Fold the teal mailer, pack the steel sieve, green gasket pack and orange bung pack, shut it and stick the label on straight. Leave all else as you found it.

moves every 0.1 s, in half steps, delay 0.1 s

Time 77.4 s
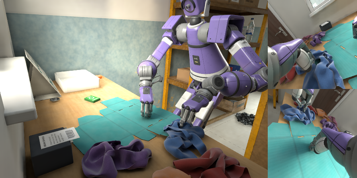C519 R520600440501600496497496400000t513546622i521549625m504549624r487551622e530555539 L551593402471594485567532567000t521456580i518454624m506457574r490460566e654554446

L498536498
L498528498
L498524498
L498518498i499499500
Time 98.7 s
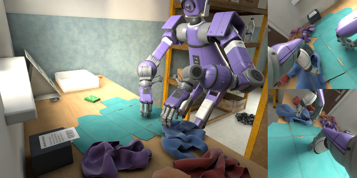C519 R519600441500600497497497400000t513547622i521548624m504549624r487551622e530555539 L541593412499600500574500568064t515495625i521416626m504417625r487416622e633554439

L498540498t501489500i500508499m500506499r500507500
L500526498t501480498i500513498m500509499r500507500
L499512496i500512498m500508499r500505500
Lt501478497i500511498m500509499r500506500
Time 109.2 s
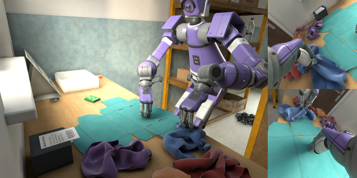C519 R519600441500600496497496400000t513547622i521548624m504549624r487551622e530555539 L553587399500600500574500568000t519464624i521448626m508450626r487452621e643545435

L499496508
L499498508
L499496508
L499496508
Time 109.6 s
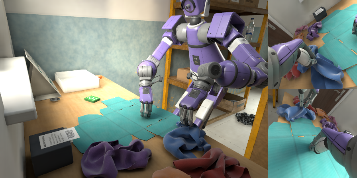C519 R519600441500600496497496400000t513547622i521548624m504549624r487551622e530555539 L553586401500600500574500568000t518464624i521448626m508450626r487452621e644545435

L499496508
L499498506
L499498506
L499496508
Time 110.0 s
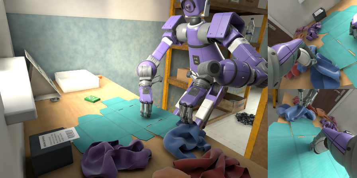C519 R519600441500600496497496400000t513547622i521548624m504549624r487551622e530555539 L553584403500600500574500567000t518464624i521448626m508450626r487452621e645545435

L499496508
L499496508
L499496506
L501496506
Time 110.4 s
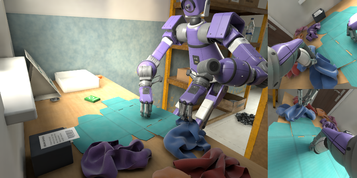C519 R519600441500600496497496400000t513547622i521548624m504549624r487551622e530555539 L554583406500600500574500567000t518464624i521448626m508450626r487452621e645545435

L501496508
L499496508
L499496508
L501496508
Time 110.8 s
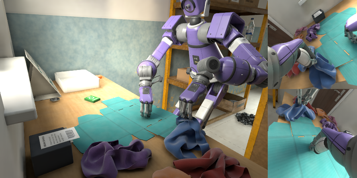C519 R519600441500600496497496400000t513547622i521548624m504549624r487551622e530555539 L554582408500600500574500567000t518464624i521448626m508450626r487452622e646544435

L501496508
L499496508
L499496508
L501496506
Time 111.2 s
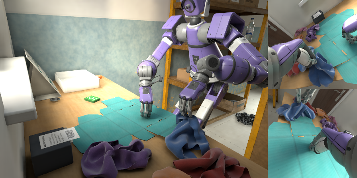C519 R519600441500600496497496400000t513547622i521548624m504549624r487551622e530555539 L554580410500600500574500567000t518464624i522448626m508450626r487452622e647544435

L501496508
L501496508
L501496508
L501494506
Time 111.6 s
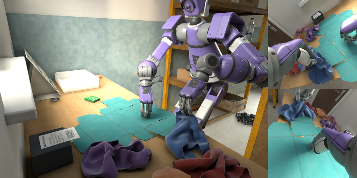C519 R519600441500600496497496400000t513547622i521548624m504549624r487551622e530555539 L555579412500600500574500567001t518465624i521448625m509449626r487452622e647544435

L501494506
L501496504
L500500502
hold
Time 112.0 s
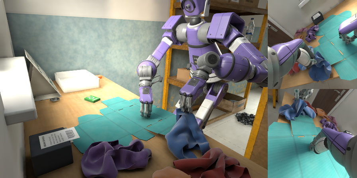C519 R519600441500600496497496400000t513547622i521548624m504549624r487551622e530555539 L555578413500600500574500567001t517465624i521449625m509449626r487452621e648543435

hold
R498534510
R500520510504500501500 L497506494
R499502508502498502500 L495510491
R501486506500496500500 L492512489
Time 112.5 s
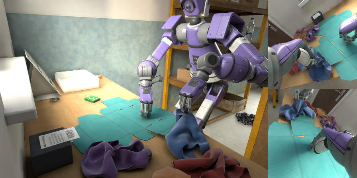C519 R519600441500600497498497400000t513547622i521549625m504550625r487551622e530555540 L555579412500600500574500567001t517465624i521449625m509449626r487453621e647544435

R502472500496498501500 L495510491
R502476498 L497508494
L500504498
hold
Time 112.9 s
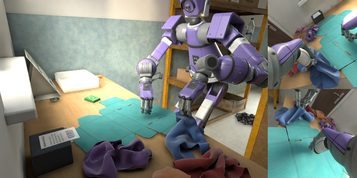C519 R519596441500600495498495400000t513548622i521550625m504550625r487551622e529555541 L554581411500600500574500568000t517465624i521449625m508450626r487453621e647545435

R500500500
hold
hold
L502500502
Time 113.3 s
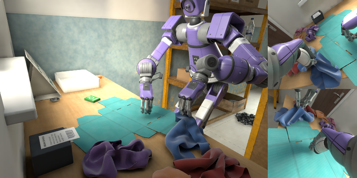C519 R519596441500600496498496400000t513548622i521550625m504550625r487551622e529555541 L554581411500600500574500568000t517465624i521449625m508450626r487453621e647545435

R502500502 L502498502
hold
hold
hold
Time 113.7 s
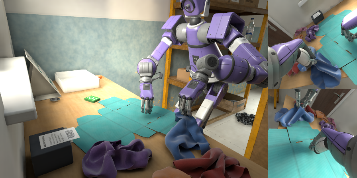C519 R520596442500600496498496400000t513548622i521550625m504550625r487551622e529555541 L554580411500600500574500567000t517465624i521449625m508450626r487453621e647544435

hold
hold
R498500500 L500500502
R496500503 L499500504 B500502500
R495500507 L497500507 B500504500
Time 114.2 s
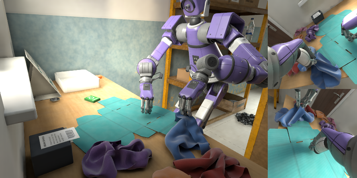C519 R519596442500600496498496400000t513548622i521550625m504550625r487551622e529555541 L554580411500600500574500568000t517465624i521449625m508450626r487453621e647544435

R497502509 L495500509 B500505500
R496502511 L494502511 B500506500
R492500513 L492500513 B501507500
R490500516 L492500515 B501508500
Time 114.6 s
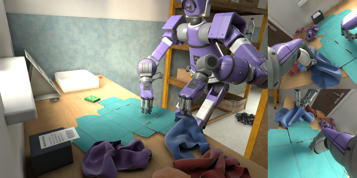C519 R520596442500600495498495400000t513548622i521550625m504550625r487551622e529556541 L554580411500600501574500568000t517465624i521449625m508450626r487453621e647546433

R490500516 L490500516 B501510500
R491500518 L489500518 B500511500
R489500520 L487500520 B500512500
R488502524 L487500522 B501513500
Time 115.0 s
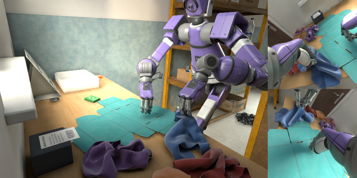C519 R520596442499600495498495400000t513548622i521550625m504550625r487551622e530557541 L554580411500600500574500568000t517465624i521449625m508450626r487453621e647548430

R486500524 L488500524 B501514500
R484502525 L486500524 B501514500
R486500526 L486500526 B501515500
R484500529 L484500529 B501516500
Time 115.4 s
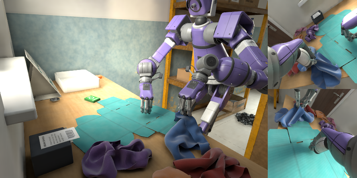C519 R519596442499600495498495400000t513548622i521550625m504550625r487551622e531558540 L554580411500600500574500568000t517465624i521449625m508450626r487453621e646550426

R484500527 L484500529 B501516500
R484500527 L482500529 B501516500
R482500531 L482500529 B501517500
R482502531 L482500531 B501517500
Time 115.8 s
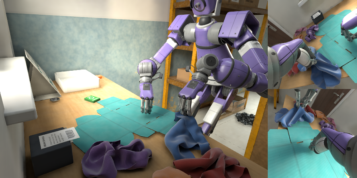C519 R519595442499600495498495400000t513548622i521550625m504550625r487551622e533558540 L554580411500600500574500568000t517465624i521449625m508450626r487453621e645553421

R484502529 L484500529 B501517500
R482500529 L482500531 B501517500
R482500529 L482500529 B501517500
R484500529 L484500529 B501516500
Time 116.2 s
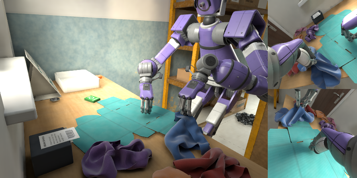C519 R519596442499600495498495400000t513548622i521550625m504550625r487551622e535559539 L554580411500600500574500568000t517465624i521449625m508450626r487453621e643556417

R486500528 L486500526 B501516500
R484500529 L484500527 B501515500
R484502525 L484500527 B500515500
R485500522 L486500524 B500514500
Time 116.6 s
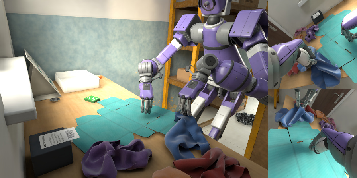C519 R519596442499600495498495400000t513548622i521550625m504550625r487551622e537559539 L554580411500600500574500568000t517465624i521449625m508450626r487453621e642558413

R488500524 L488500524e483502505 B501513500
R489500522 L489500520 B501512500
R487500520 L489502520 B501511500
R491500518 L491500518 B501510500
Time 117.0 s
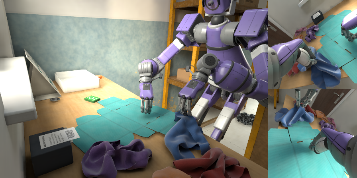C519 R519596442499600495498495400000t513548622i521550625m504550625r487551622e539558538 L554580411500600500574500568000t517465624i521449625m508450626r487453621e641559410

R492500515 L492500515 B500509500
R492500513 L492500513 B500508500
R494500511500498500500 L494500511 B500507500
R495500509 L495500509 B500505500
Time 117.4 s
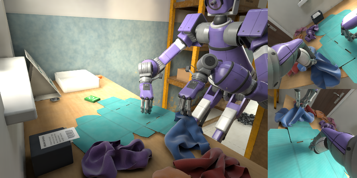C519 R519595442499600495499495400000t513548622i521550625m504550625r487551622e541558538 L554580411500600500574500568000t517465624i521449625m508450626r487453621e640560408

R497502507 L495500507 B500503500
R497500505 B501502500
hold
hold
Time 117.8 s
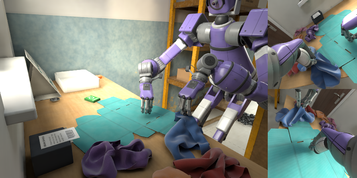C519 R519596442500600495499495400000t513548622i521550625m504550625r487551622e541558537 L554580411500600500574500568000t517465624i521449625m508450626r487453621e640560408

hold
hold
R500500500
hold
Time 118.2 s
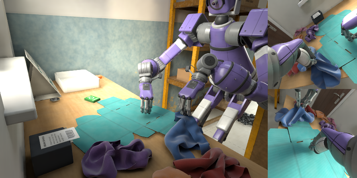C519 R519596442500600495499495400000t513548622i521550625m504550625r487551622e541558537 L554580411500600500574500568000t517465624i521449625m508450626r487453621e640560408

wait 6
R520494483484496498500
R539490466469490499500
R547490461467490499500
R546494459472492500500
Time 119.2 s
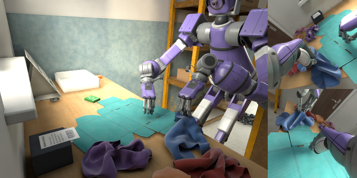C519 R525594437501598482504482402000t513548622i521550625m504550625r487551622e545561539 L554580411500600500574500568000t517465624i521449625m508450626r487453621e640560408

R546498459482494499500
R550500454488496500500
R549504452
R551510452
